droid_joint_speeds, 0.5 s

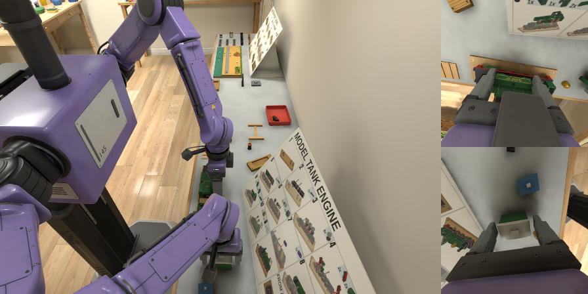R joints 101 56 61 116 -70 -82 -9, 439 -218 42, 0 0 -100, -100 -3 0, 76. L joints 138 -10 33 106 -15 -41 65, 416 12 78, 0 0 -100, 2 -100 0, 79. Torso joints 735. Base. Camera 479 -485 701, -8 72 -69, 100 7 -3

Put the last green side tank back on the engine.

[0.00, 0.00, 0.00, 0.00, 0.00, 0.00, 0.00, 0.19, -0.04, -0.03, -0.02, -0.02, -0.02, 0.04, -0.01, 0.27, 0.000, 0.000, 0.000, 0.000]
